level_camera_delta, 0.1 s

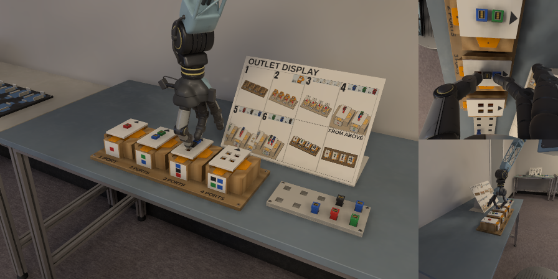R -38 469 934, 0 100 5, 50 -4 86, 21, tips 0 -24 175, 30 100 175, 0 21 178, -30 99 175. Camera 577, 1 46 89, 100 -1 0

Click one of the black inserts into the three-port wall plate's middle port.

R500497499500500500501t500499499i500500500m500501500r500500500
